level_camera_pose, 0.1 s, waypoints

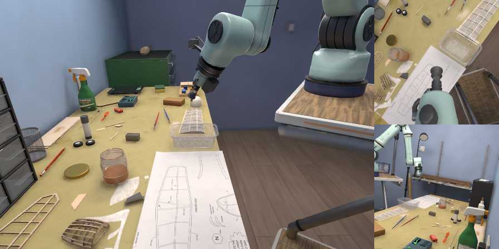R 7 179 620, -43 81 41, 69 0 72, 40. Camera 398, -1 39 92, 100 3 0
R502545405457581541569500572040

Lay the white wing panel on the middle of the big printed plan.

R502551424457581541569500572040
